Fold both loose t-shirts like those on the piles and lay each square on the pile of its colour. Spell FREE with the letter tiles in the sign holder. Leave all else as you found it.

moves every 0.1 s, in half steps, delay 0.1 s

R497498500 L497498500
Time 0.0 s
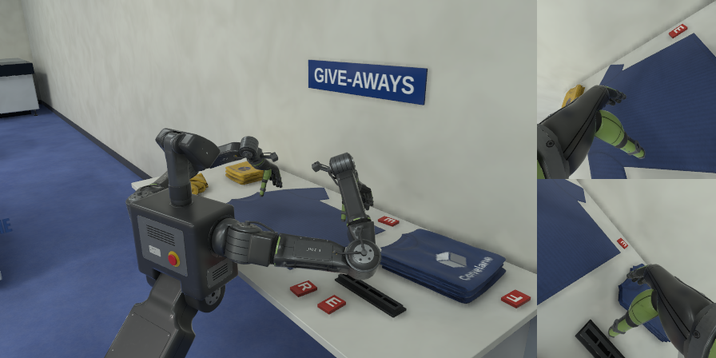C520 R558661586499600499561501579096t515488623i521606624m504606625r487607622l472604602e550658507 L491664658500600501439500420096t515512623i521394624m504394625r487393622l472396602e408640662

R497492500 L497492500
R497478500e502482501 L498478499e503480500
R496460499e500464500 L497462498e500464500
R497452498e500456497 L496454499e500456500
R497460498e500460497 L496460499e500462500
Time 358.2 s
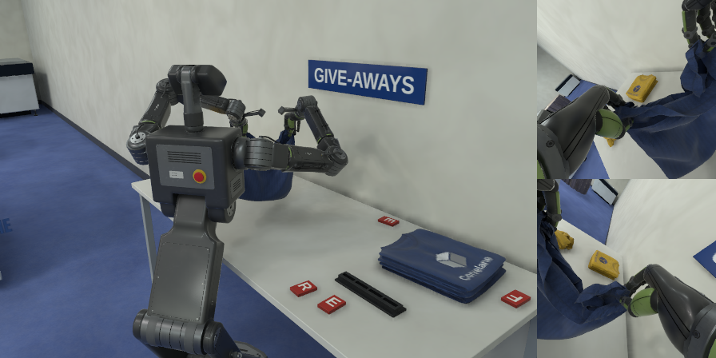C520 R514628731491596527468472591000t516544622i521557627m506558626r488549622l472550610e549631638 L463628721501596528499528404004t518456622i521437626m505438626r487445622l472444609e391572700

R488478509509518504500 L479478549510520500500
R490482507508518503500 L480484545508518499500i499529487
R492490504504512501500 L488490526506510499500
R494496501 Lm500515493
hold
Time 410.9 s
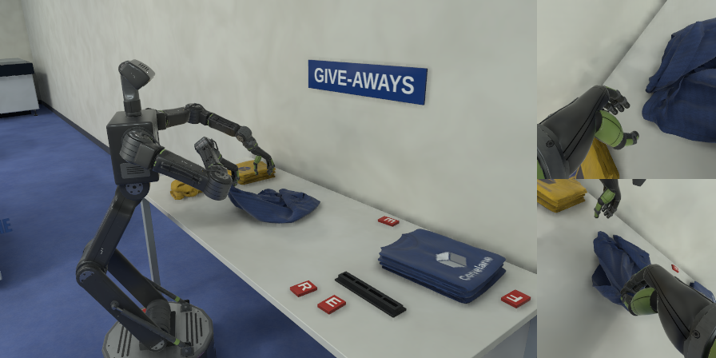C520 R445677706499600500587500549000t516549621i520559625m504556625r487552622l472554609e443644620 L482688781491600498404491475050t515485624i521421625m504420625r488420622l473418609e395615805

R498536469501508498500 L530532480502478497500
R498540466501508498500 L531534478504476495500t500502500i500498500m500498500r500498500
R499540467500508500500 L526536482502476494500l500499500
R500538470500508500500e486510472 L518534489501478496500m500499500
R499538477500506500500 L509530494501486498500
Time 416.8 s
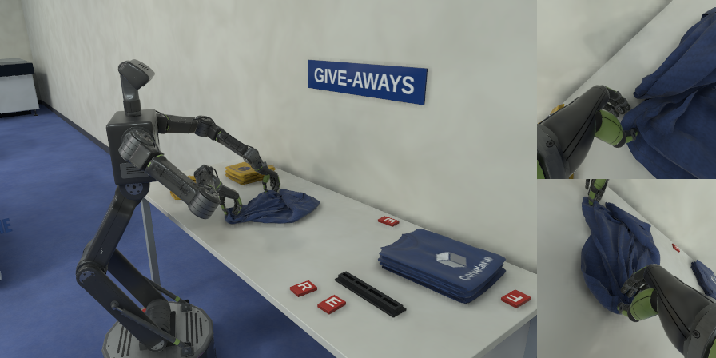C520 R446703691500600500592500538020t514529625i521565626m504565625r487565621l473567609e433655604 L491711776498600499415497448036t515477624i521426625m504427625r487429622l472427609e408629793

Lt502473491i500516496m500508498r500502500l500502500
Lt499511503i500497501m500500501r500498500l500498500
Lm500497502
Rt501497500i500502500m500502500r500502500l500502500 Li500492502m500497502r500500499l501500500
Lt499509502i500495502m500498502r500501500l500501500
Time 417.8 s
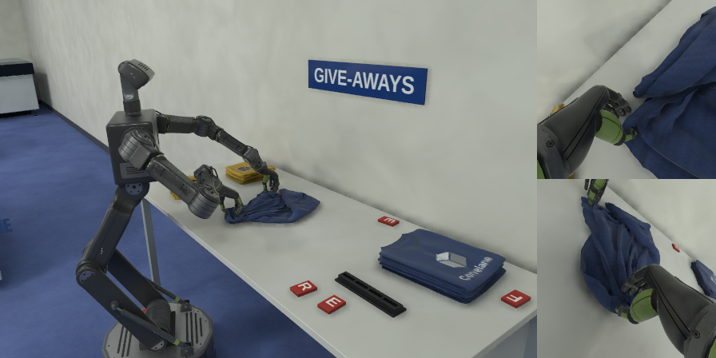C520 R445702691500600500592500538029t515525625i521569626m504569625r487570622l472571609e433655604 L491711776498600499415497448030t515476625i521432626m504432626r487433622l472431609e408629793

Lt500498500i500502500m500502500r500498500l500498500
Rt500497500i500503500m500503500r500502500l500503500 Lt500501501i500501500m500503500r500499500l500499500
R497496500 Lt500494498i500503499r500503500l500503500
Lt502481493i500510497m500506498r500505500l500505500
L496502499t502478492i500511497m500506498r500504500
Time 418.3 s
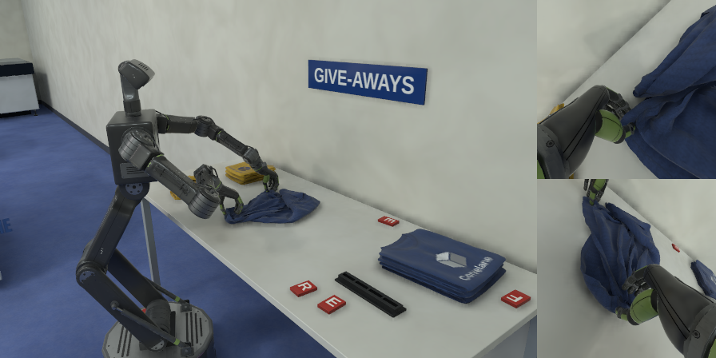C520 R445702691500600500592500538035t515522625i521572626m504572626r487572622l472574609e433655604 L491711776497600498415497448013t515465622i521438624m504436625r487437622l472436610e408629793

Rt500497500i500502500m500502500r500502500l500502500 Lt502483493i499509497m500505498l500502500
L497498498t502487495i499509497m500504499r500502500l500502500
Lt501489496i499509498r500502500l500502500
Lt501492497i500508498m500502500r500502500l501502500
R498496499t500498500i500502500m500502500r500502500l500502500 L497500500t501493498m500502500r500503500l501503500
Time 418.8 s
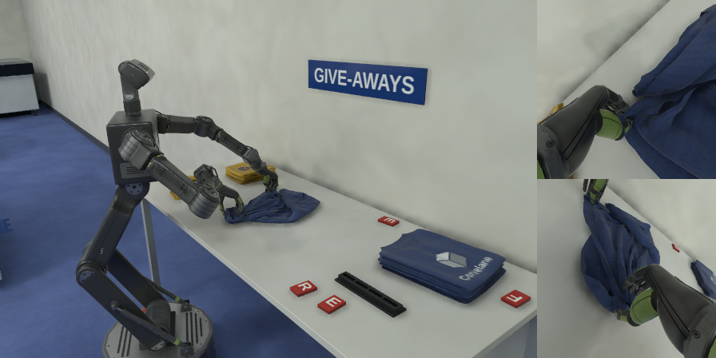C520 R445702691500600500592500538040t515519625i521574626m504574626r487574622l472576609e433655605 L490711776497600498415497448000t516456620i520442624m504441623r487441622l472440609e408629793

R501486496 Lt501494498i500507498
R502476494t500497500i500504500m500503500r500504500l500504500e510484497 Lt501491497i500508498m500503500r500502500
R502472494 Lt502486494i499511496m500505499l500501500
R502472494t500496500i500504500m500504500r500504500l500504500 Lt502481491i499514495m500506498r500501500l500501500
R502472494i500502500 L497502498t503477488i499517493m501507497r500502500l500502500
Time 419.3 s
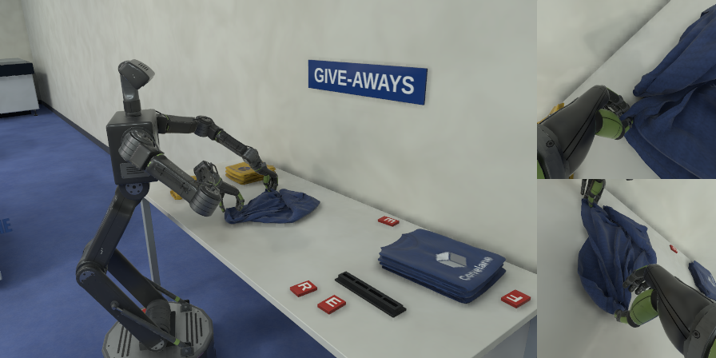C520 R446698690500600500592500538047t515516625i521578626m504578626r487579622l472581609e434652604 L490711776497600498415497448000t516456621i521442625m504443624r487444622l473443609e407629793

R501472496t500496500i500503500m500504500r500503500l500503500 Lt504472484i499520491m501508496
R501472496 Lt505468480i499523489m501510495
R502470494 L497502498t505467479i498524489r500501500l500501500
R505464496 Lm500510495r500501500
R507460500 Li500525489r500501500l500501500
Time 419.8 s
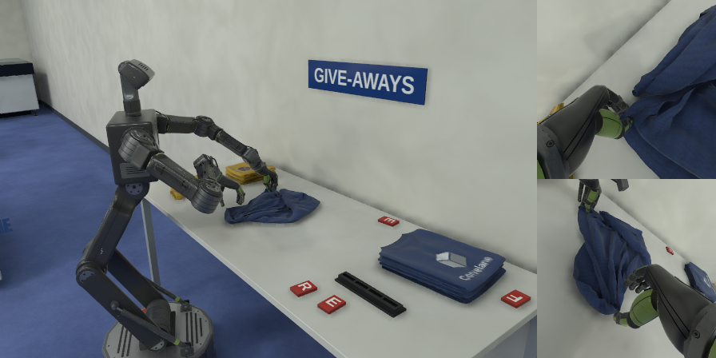C520 R447690689500600500592500538055t515512625i521581626m504582626r487582622l472584609e436649603 L490711776498600498415497448000t516455621i520441625m505444624r487447622l473445610e407629793

R506472502 Lm500511495r500501500
Lt506467478i499526488l500501500
Lt506466478r500501500
Lm501511495l500501500
Lr500501500
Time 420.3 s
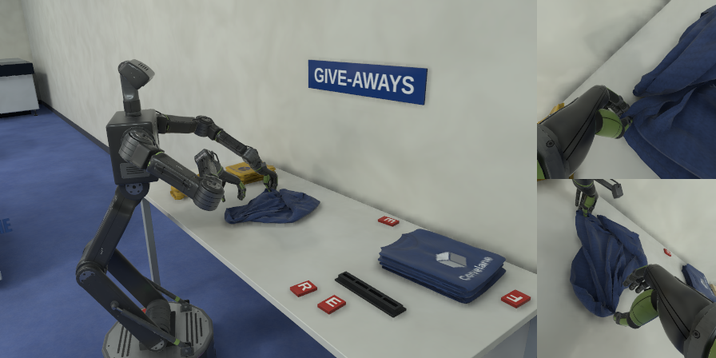C520 R448686689500600500592500538055t515512625i521581626m504582626r487582622l472584609e437647604 L490711776498600498415497448000t516454621i521442625m503445624r487448622l473446610e407629793

R498498499 Li498526488
R509492494 L497498498l500501500
R527482487e506476485 L496490499
R543472479 L496478502r500501500
R552466473 L496468505t506467478i498527487m502512494
R550466472 L495468504
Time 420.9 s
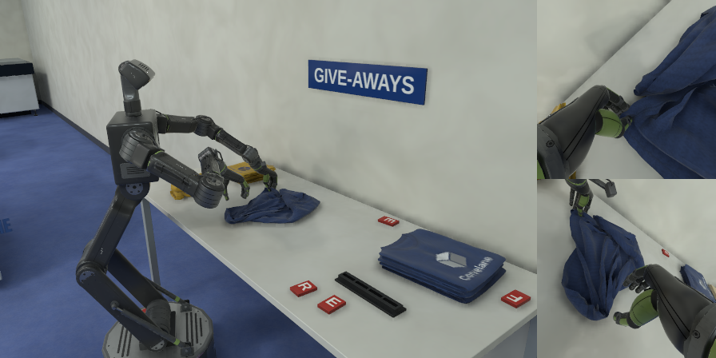C520 R454683687500600500592500538055t515512625i521581626m504582626r487582622l472584609e438643601 L490710776497600498415497448000t516453621i522442626m503445624r487449622l472447610e407628794

R542470476 L496474502i498527487
R529478484 L497482500
R513490492
hold
hold
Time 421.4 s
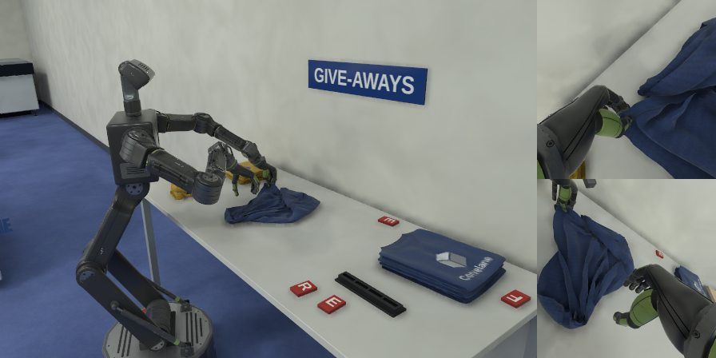C520 R464677682500600500592500538055t515512625i521581626m504582626r487582622l472584609e438638596 L489704777497600498415497448000t516453621i521442626m505445624r488450622l472447610e406625796

hold
hold
hold
R497500500
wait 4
L498496496 B501499502
L499496492500502500500 B503498505
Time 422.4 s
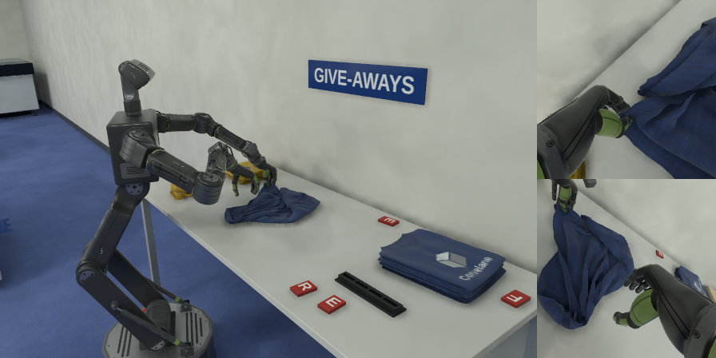C520 R464677682500600500592500538055t515512625i521581626m504582626r487582622l472584609e438638596 L489704777497600498415497448000t516453621i521442626m505445624r488450622l472447610e406625796

L501498488500504500500 B504496508
L502498487500504500500 B505495510
L500498483500504500500 B506494512
R497498498 L500496480500506500500e510492493 B507494514
L500498480500506500500e512496491 B508493516
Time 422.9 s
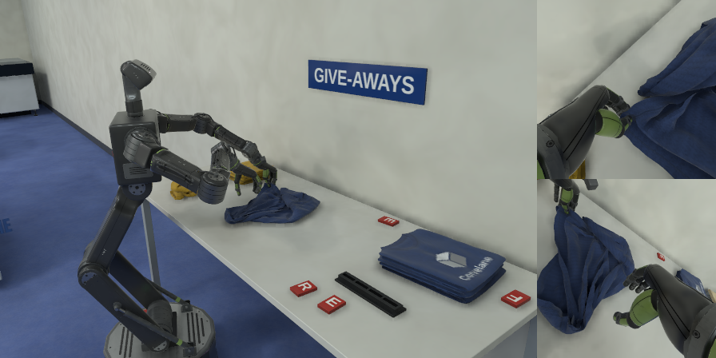C520 R466677684500600500591500541055t515512625i521581626m504582626r487582622l472584609e443638597 L490704777497600498415497448000t516453621i521442626m505445624r488450622l472447610e405625795

L501496478500508500500 B509492518
L499500474500508500500 B510491520
L500498473500508500500 B511490521
L500496473500508500500 B512489522
L501496471500510500500 B512489523
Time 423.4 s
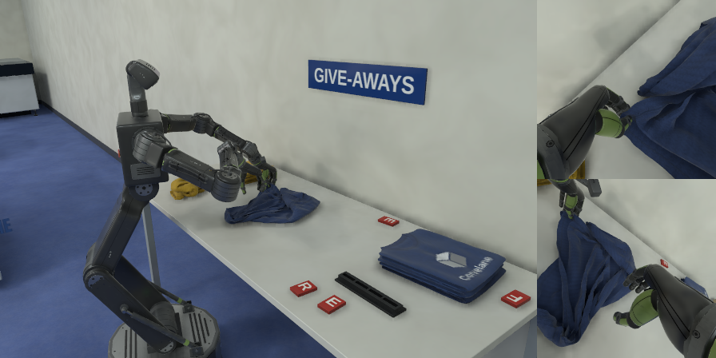C520 R471677689500600500588500547055t515512625i521581626m504582626r487582622l472584609e455638600 L489705777497600498415496448000t516453621i521442626m505445624r488450622l472447610e405625794

L503498470500510500500 B512490523
L501498471500510500500 B512490523
L500496473500510500500 B512489524
L500496473500508500500 B511489524
L501498471501508498500 B511490523
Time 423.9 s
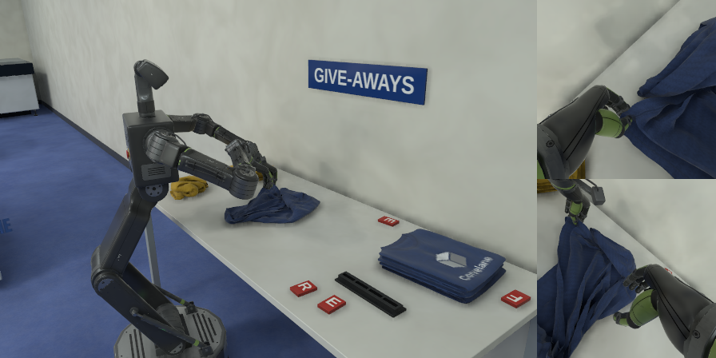C520 R478677695500600500584500555055t515512625i521581626m504582626r487582622l472584609e469638605 L490704777496600498414496448000t516453621i521442626m505445624r488450622l472447610e404625792

L501498471501508498500e510498493 B511490521
L501498476500508500500e513496492 B511490520
L502496477500508500500 B510491519
L501498478500508500500 B509492517
L499498482498506499500 B508493515
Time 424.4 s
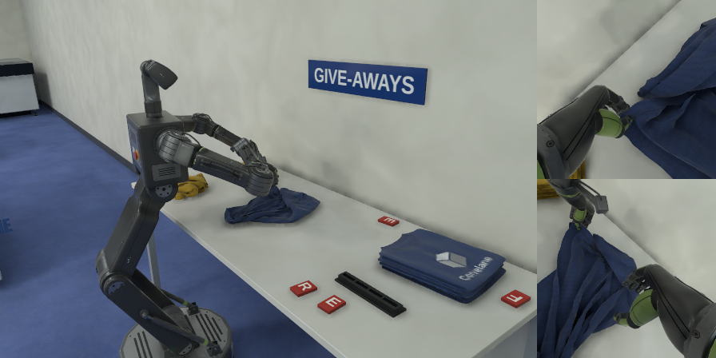C520 R484677701500600500579500561055t515512625i521581626m504582626r487582622l472584609e482638611 L490704776497600499415497448000t516453621i521442626m505445624r488450622l472447610e404625791

L497498483498506499500 B507494514
L498498486500504500500 B505495512
L500498490 B504496509
L499498492500502500500 B503497506
B502498504
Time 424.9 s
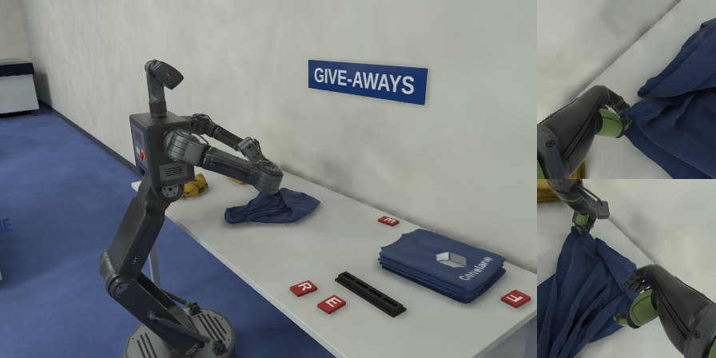C520 R487677704500600500576500565055t515512625i521581626m504582626r487582622l472584609e489638614 L490704776497600498415496448000t516453621i521442626m505445624r488450622l472447610e404625790

hold
hold
hold
R502498501m500499500
R519500504500502500500
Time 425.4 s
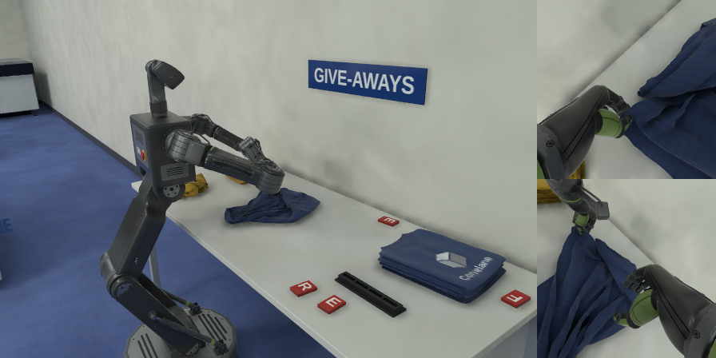C520 R487677705500600500575500566055t515512625i521581626m504582626r487582622l472584609e490638615 L490704777497600498415496448000t516453621i521442626m505445624r488450622l472447610e404625790

R540504510500504500500t500501500i500499500l500499500
R557506514500506500500
R568506515m500499500r500499500
R576508518501504498500
R580508519501506498500
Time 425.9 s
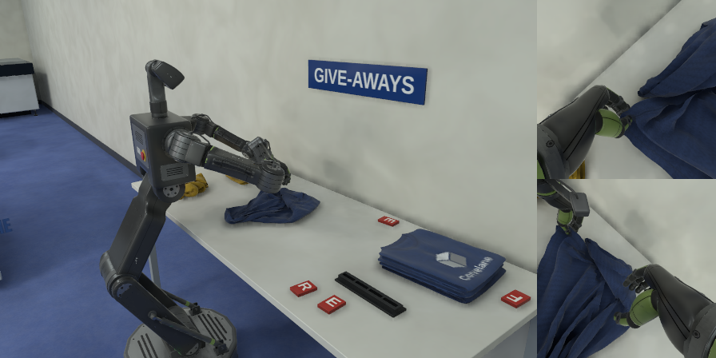C520 R499679708500600500578501563053t515512625i521581626m504581626r487582622l472583609e491638616 L490704777497600498415496448000t516453621i521442626m505445624r488450622l472447610e404625790

R580508519500506500500t500501500e506492522
R579508518500506500500m500499500r500499500l500499500e507490525
R573508516501506498500t501505499i500497499m500498499
R565506516501506498500t500500499i500500499m500499500
R553504512501506498500t500500499i500499500
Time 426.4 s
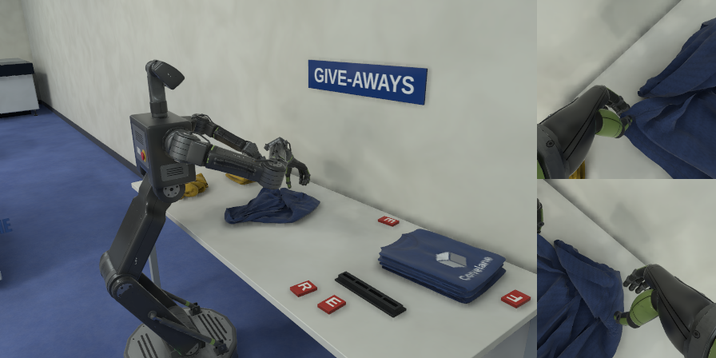C520 R520682713499600500581501559050t515514624i521580625m504579625r487580622l472582609e492636622 L490704777497600498415496448000t516453621i521442626m505445624r488450622l472447610e404625790

R537504510501504498500t500499500
R519502504
R504498501
hold
hold
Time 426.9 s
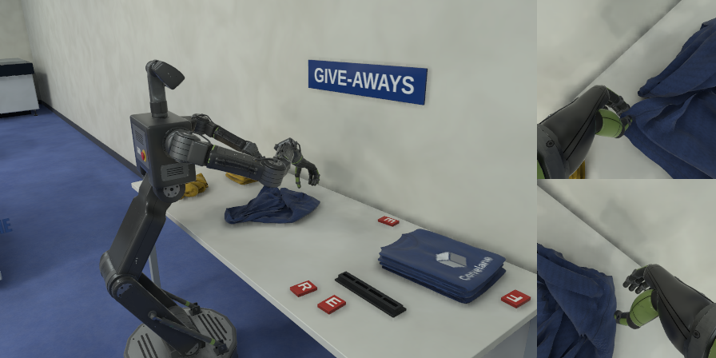C520 R529683716500600500582500557050t515514624i521579625m504579626r487580622l472582609e492636626 L490704777497600498415496448000t516453621i521442626m505445624r488450622l472447610e404625790

R496508519500498500500i500501500
R496520542499494502500
R495528558498492503500
R495528561499492502500
R494530552499492502500
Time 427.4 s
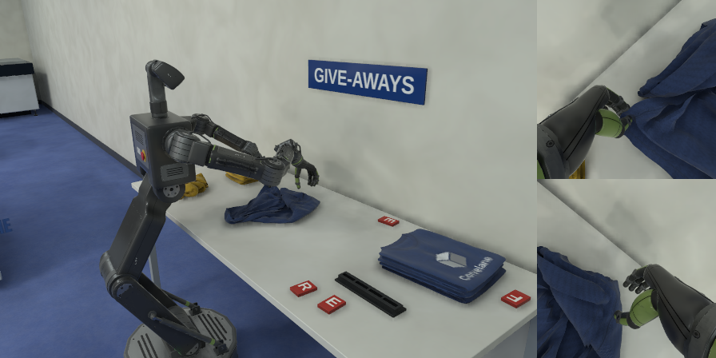C520 R529687723498600499580502560050t515514624i521579625m504579626r487580622l472582609e491638634 L490704777497600498415496448000t516453621i521442626m505445624r488450622l472447610e404625790

R496532536499494502500
R499532519
R498534506
R497536500e493510510
R498538499
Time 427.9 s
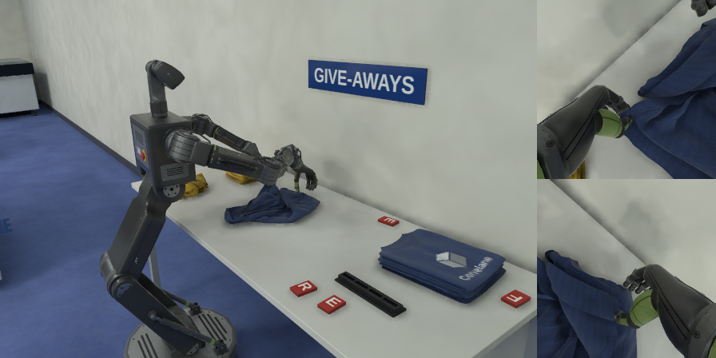C520 R528696732497600498578504563050t515514624i521580625m504579626r487580622l472582609e488641644 L490704777497600498415496448000t516453621i521442626m505445624r488450622l472447610e404625790

R500536500
R498534499
R498526499
R498520499
hold
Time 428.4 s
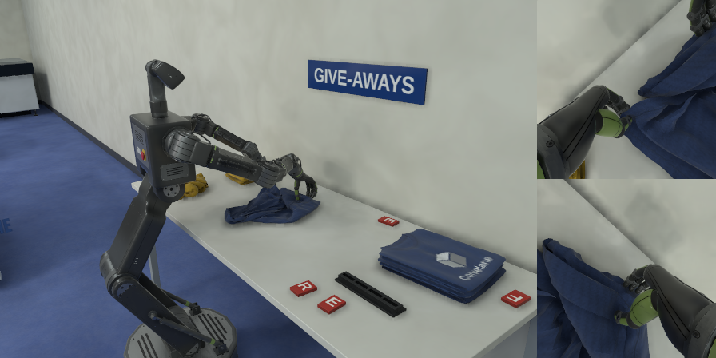C520 R528706733497600498578504563050t515515624i521580625m504579626r487580622l472582609e486644646 L490704777497600498415496448000t516453621i521442626m505445624r488450622l472447610e404625790

Rt500500501
R498500499
Rt500499501
Rt500499500
hold
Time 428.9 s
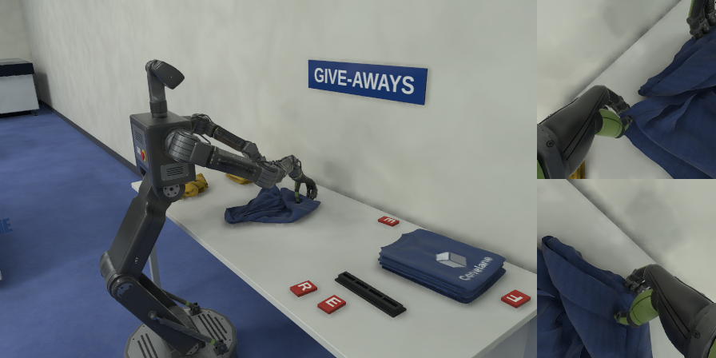C520 R529708733497600498578504563050t515514625i521580625m504579626r487580622l472582609e486645646 L490704777497600498415496448000t516453621i521442626m505445624r488450622l472447610e404625790

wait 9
Rm500499500r500496500l500496500
Rt500508499i500496500m500497499r500493500l500493500
Rt501517497i500491499m500495499
Rt501522495i499488498m500494498
Rt501517496m500494499r500496500l501496500
R500498500t501506500i500496500m500495500r500495500l501495500
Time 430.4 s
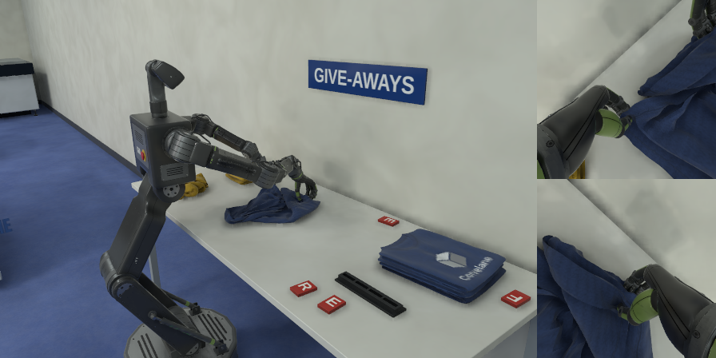C520 R528708733497600498578504563025t516532621i521569624m504573624r487574622l472575609e486645646 L490704777497600498415496448000t516453621i521442626m505445624r488450622l472447610e404625790

Rt500499502r500494500l500495500
Rt500496502r500495500l500496500
R501498498m500498500r500496500l500496500
Rt500497501r500499500l500498500
Rt500495501i500502501m500500501r500502500l500502500
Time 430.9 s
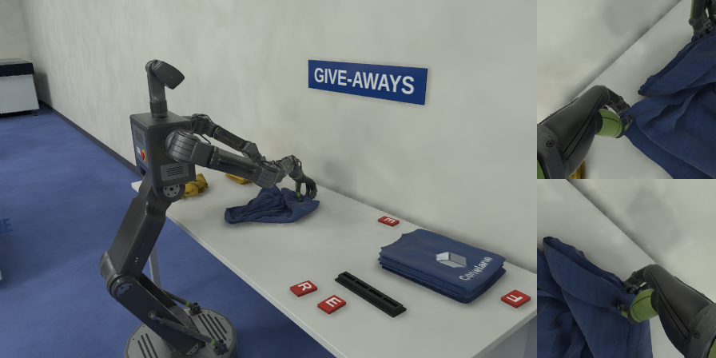C520 R529708733497600498578503563022t516531623i521567624m504569624r487566622l473568609e486645647 L490704777497600498415496448000t516453621i521442626m505445624r488450622l472447610e404625790

R498498499t499495501i500501501m500499501
Rt500501500m500500501r500498499l500499500
Rt500507499i500496499m500498499l500497500
Rt501509498i500495499m500498499r500497500l500497500
R498500499t501508498m500497499r500498500l500498500
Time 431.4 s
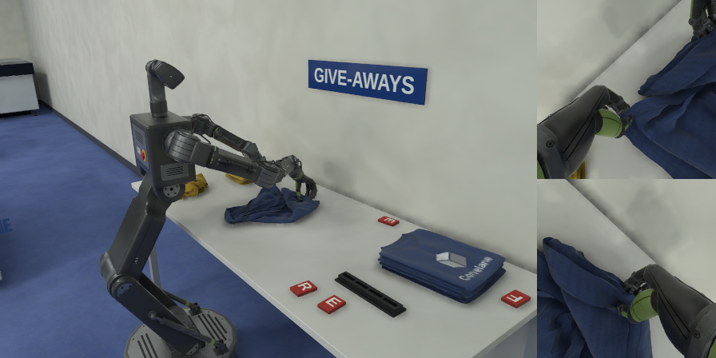C520 R529707733497600498578504563020t515532623i521566625m504568625r487566621l472567609e486645647 L490704777497600498415496448000t516453621i521442626m505445624r488450622l472447610e404625790

Rt501512496i500494498m500496499r500498500l500498500
Rt501511497i500494498
Rt501511496i500494498m500496499r500498500
R500498500t503519492i499489497m500494498l500499500
Rt503522490i499487496m501493498r500498500
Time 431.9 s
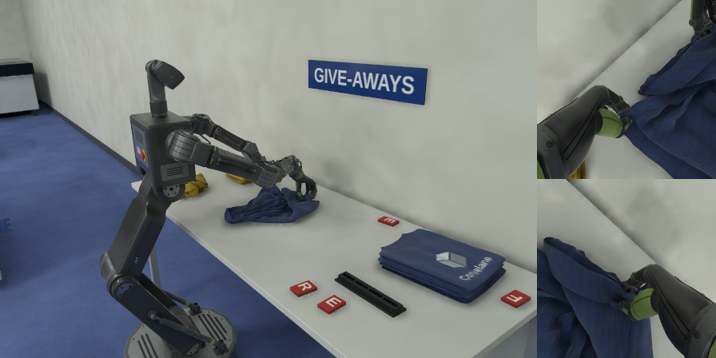C520 R529708733497600498578504563008t515540621i521563624m504564624r487563622l472565609e486645647 L490704777497600498415496448000t516453621i521442626m505445624r488450622l472447610e404625790

Rt505529484i499481493m501491497l500498500
Rt505530482i499480492m501490496r500497500l500498500
R501498498t505532481i499479492m500489496l500497500
Rt506532481i500478492r501497500
R500498500i501478491m500489496r501497500l500498500
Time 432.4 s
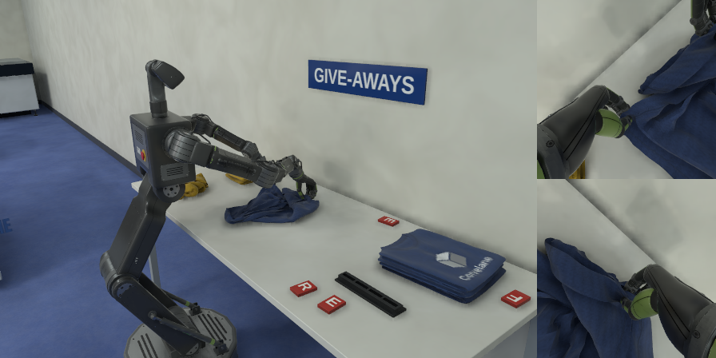C520 R529708734497600498578503563004t514543621i518562624m504563624r487562622l472562609e486645648 L490704777497600498415496448000t516453621i521442626m505445624r488450622l472447610e404625790

Rt507533480i501476491m501488496r500496499l500498500
Ri502476490r500496499
Rt507534479m501488495
Rt507535479i504476490m500488495r500496499l500498500
hold
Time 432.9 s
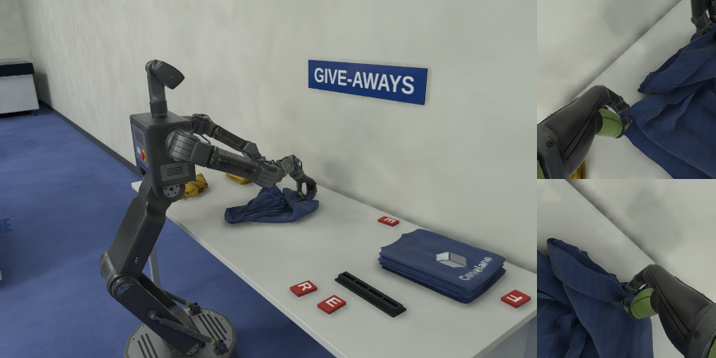C520 R530708734497600498578503563004t514543621i517561625m504561625r487560622l472560609e486645648 L490704777497600498415496448000t516453621i521442626m505445624r488450622l472447610e404625790

Ri500475489
R498498499t504536477m501486494r501496500l500499500
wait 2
Rr500497499
R500494497
R500484497
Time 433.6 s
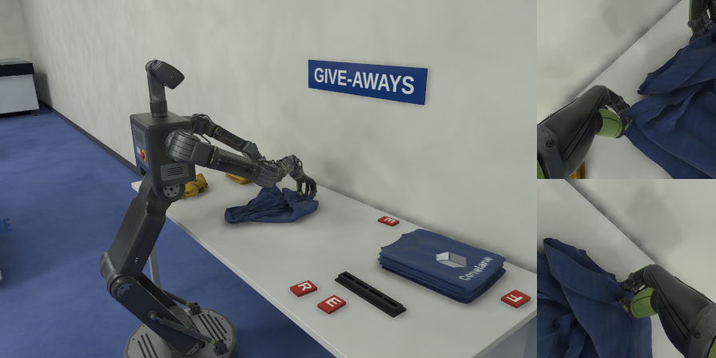C520 R530708734497600498578503563004t517542622i525561625m504561625r487558623l472557609e486644648 L490704777497600498415496448000t516453621i521442626m505445624r488450622l472447610e404625790

R499472494
R500464493i495475489
R502460491
R502460491l500499500
R502460487t506537477m501486494
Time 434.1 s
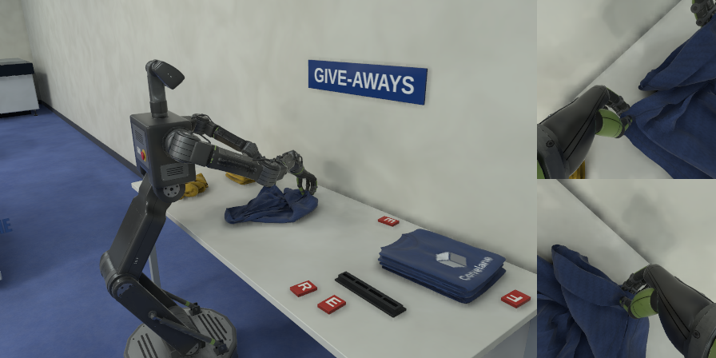C520 R530701733497600498578503563003t516542622i522561625m504561625r487557623l472557609e487642646 L490704777497600498415496448000t516453621i521442626m505445624r488450622l472447610e404625790

R502458484
R504456478r501497499
R506456472i498474488e513476475
R505458469
R505458469r500497499
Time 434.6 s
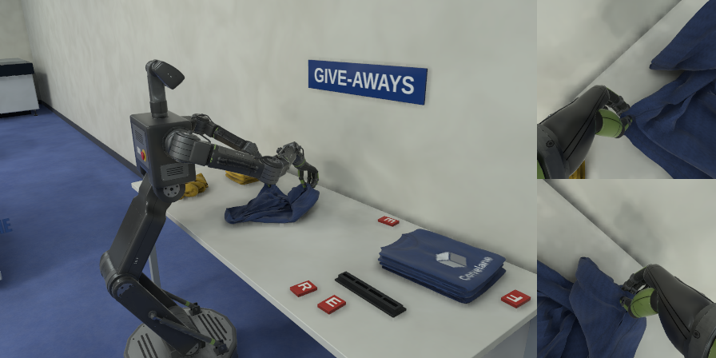C520 R532690728497600498578503563003t516543622i521561626m504561625r487557623l472556609e490638640 L490704777497600498415496448000t516453621i521442626m505445624r488450622l472447610e404625790

R504464471
R503468475
R500478483
hold
R498496499
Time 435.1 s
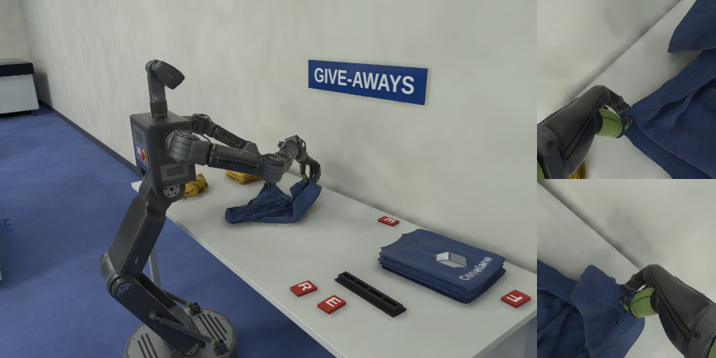C520 R533682722497600498578503563003t515543622i519561625m504561625r487556622l472556609e492634633 L490704777497600498415496448000t516453621i521442626m505445624r488450622l472447610e404625790

hold
hold
hold
hold
R498496499
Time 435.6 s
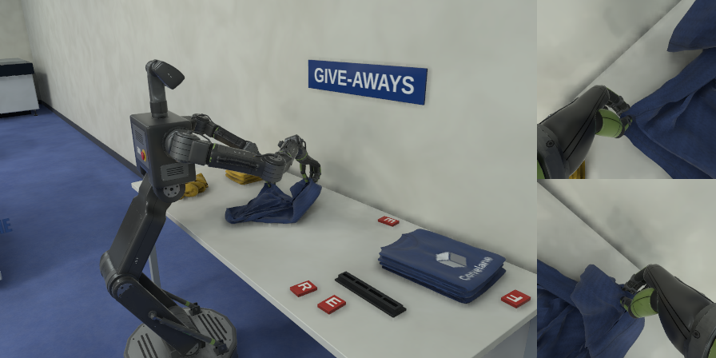C520 R533682722497600498578503563003t515543622i519561625m504561625r487556622l472556609e492634633 L490704777497600498415496448000t516453621i521442626m505445624r488450622l472447610e404625790

hold
hold
hold
hold
hold
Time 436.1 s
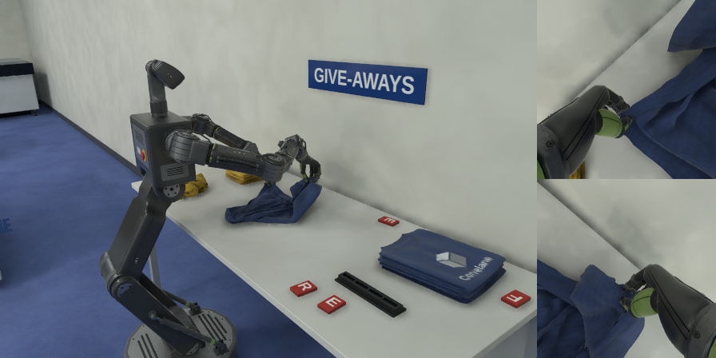C520 R533682722497600498578503563003t515543622i519561625m504561625r487556622l472556609e493634633 L490704777497600498415496448000t516453621i521442626m505445624r488450622l472447610e404625790

hold
hold
hold
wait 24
R500496497
R507496488500502500500
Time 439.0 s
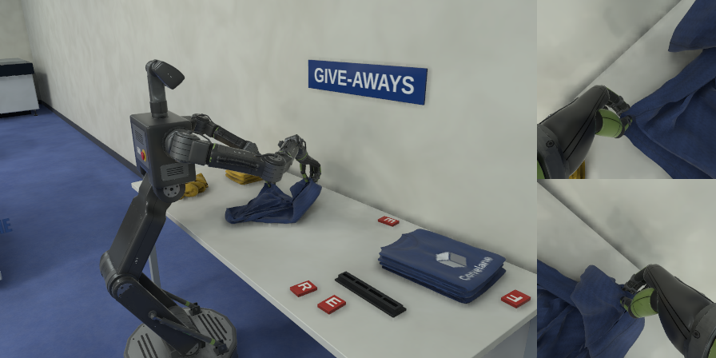C520 R533682722497600498578503563003t515543622i519561625m504561625r487556622l472556609e492634633 L490704777497600498415496448000t516453621i521442626m505445624r488450622l472447610e404625790

R517496477501506498500
R523498469501510498500
R526498465501510498500
R528498461501510498500
R531496458501510498500
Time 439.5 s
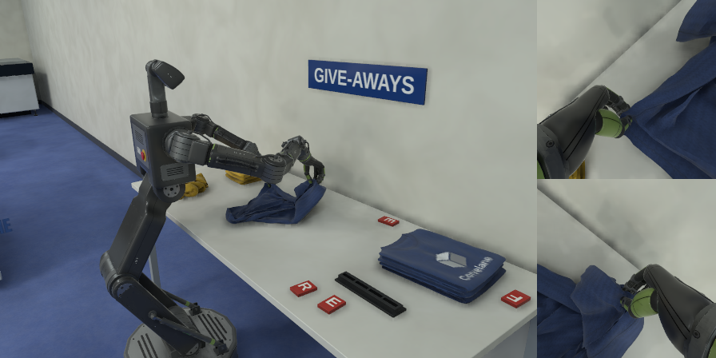C520 R538682716498600499581502558003t515543622i519561625m504561625r487556622l472556609e493634629 L490704777497600498415496448000t516453621i521442626m505445624r488450622l472447610e404625790

R531496458501510498500
R532496456500510497500
R531498458500510497500e501492481
R530498460501508498500
R529502464501508498500
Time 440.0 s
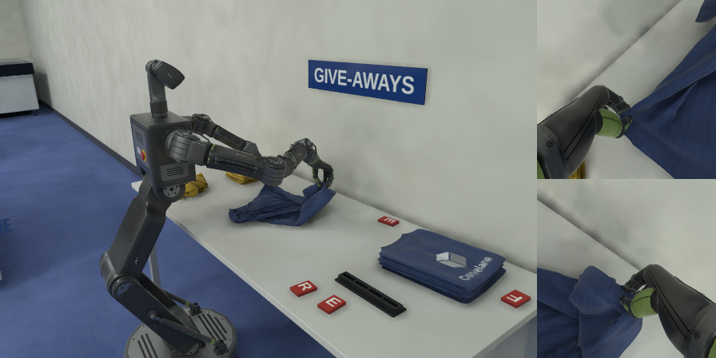C520 R547682705500600500586500551003t514543622i519561625m504561625r487556622l472556609e493633623 L490704777497600498415496448000t516453621i521442626m505445624r488450622l472447610e404625790

R530510463500508500500
R530522463500506500500
R531530461500506500500
R530538460500508500500
R528540461498508499500
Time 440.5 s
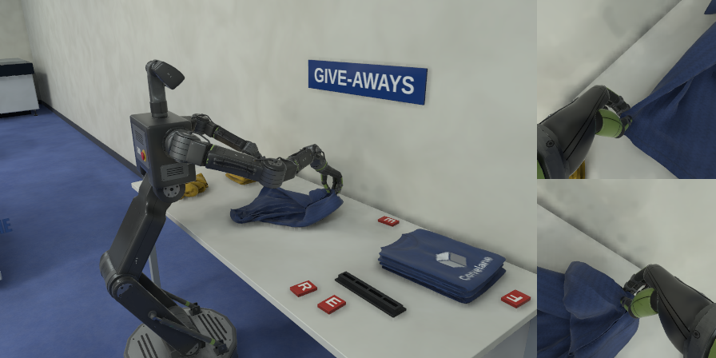C520 R556687695500600500589500545003t514543622i519561625m504561626r487556622l472556609e492634619 L490704777497600498415496448000t516453621i521442626m505445624r488450622l472447610e404625790

R528540466498506499500
R524536471500506500500
R518530476501506498500
R513522479501506498500
R507510488498506499500m501485493
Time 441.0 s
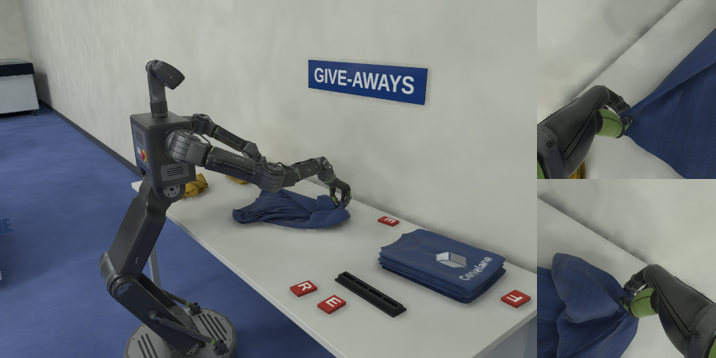C520 R563698687500600500592500540003t514543622i519561625m504561626r487556622l472556609e491638619 L490704777497600498415496448000t516453621i522442626m505445624r488450622l472447610e404625790

hold
hold
hold
hold
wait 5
Rt507535478i500474489m501486494
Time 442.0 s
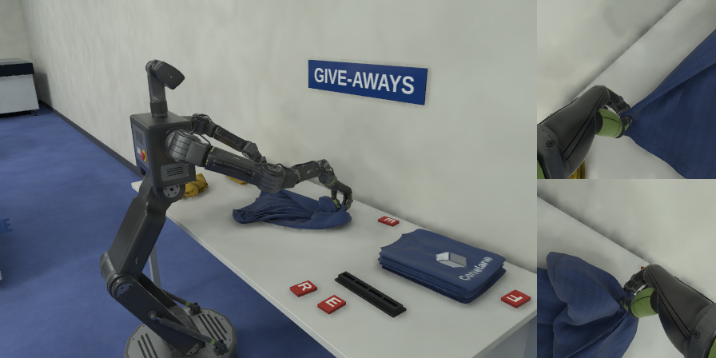C520 R564699685500600500593500538003t514543622i519561625m504561626r487556622l472556609e491639619 L490704777497600498415496448000t516453621i522442626m505445624r488450622l472447610e404625790

R498498499t506529484i501478491m501488495
Rt504524488i499481493m500489496
Rt502520491i496485494m500491496r500498499
R497498500t500505498i497493498m500496498r500502499l500504500
Rt500493501i499500499m500500499r500506499l500507500
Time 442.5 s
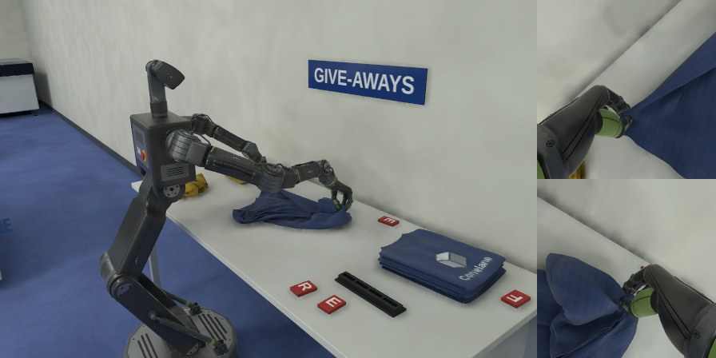C520 R564699685500600500593500537004t515542622i521561626m504561626r487556622l472557609e491639619 L490704777497600498415496448000t516453621i521442626m505445624r488450622l472447610e404625790

R498498499t500490502i500501500m500501500l500507500
Rt500491502m500501500
Rt500491501i500503500m500503500r500504500l500504500
Rt500496500
Rt500499500
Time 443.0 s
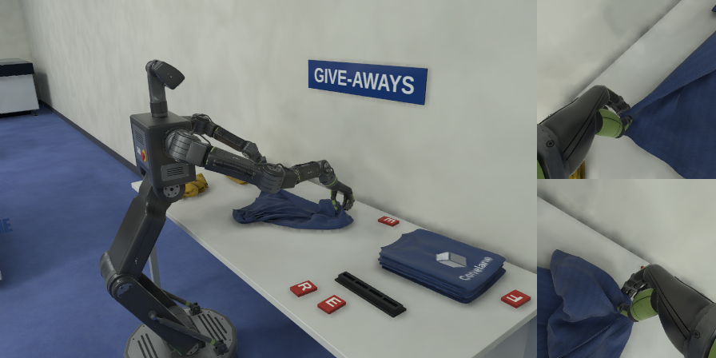C520 R565700685500600500593500537019t515529625i521563625m504563625r487564621l472566609e491639619 L490704777497600498415496448000t516453621i521442626m505445624r488450622l472447610e404625790

hold
Rt500498500i500503500m500503500r500503500l500503500
Rt500498500
R497498498
hold
